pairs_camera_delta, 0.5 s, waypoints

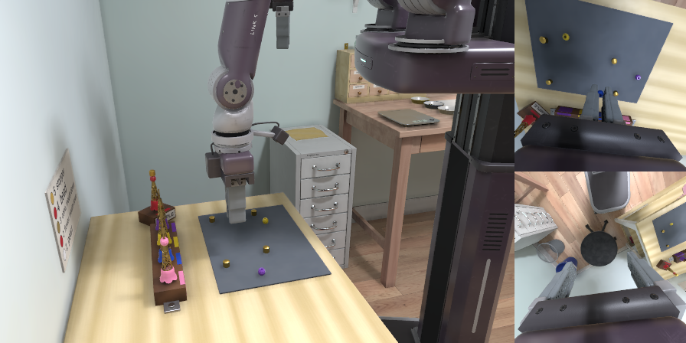R 65 -326 1074, 2 93 37, -9 37 -92, 94. L -38 74 760, 2 93 38, 25 36 -90, 12. Base. Camera 431, -2 -93 -37

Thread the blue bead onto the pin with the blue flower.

R: position x=+0 y=+0 z=+0 | L: position x=-86 y=-27 z=-62 rotation rx=-0.1 ry=+0.0 rz=+0.0 grip=-2 | base forward=+0 left=+0 turn_left=+0.0
